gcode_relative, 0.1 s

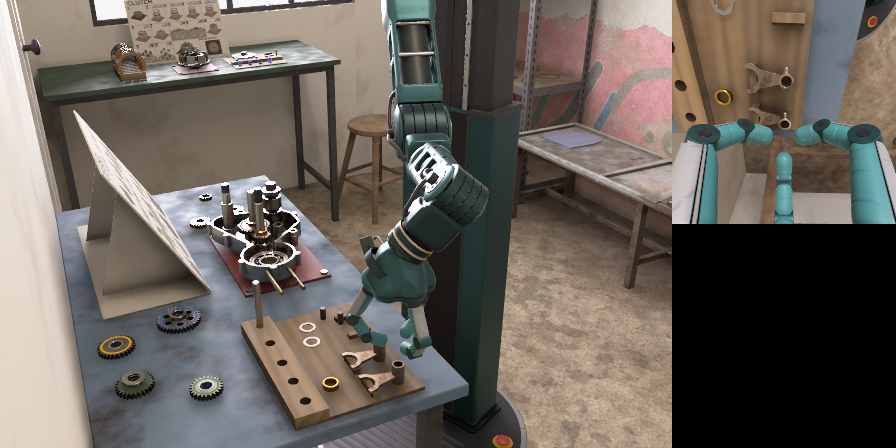R 459 301 870, 0 0 -100, -63 77 0, 28, tips 0 -23 137, 19 11 136, -19 11 136. Base. Camera 1091 813 1451, -64 -64 -43, -69 72 -3

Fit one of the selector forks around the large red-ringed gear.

G91 G1 X-0.4 Y-0.2 Z-3.5 A0.0 B0.0 C0.0 S28.4
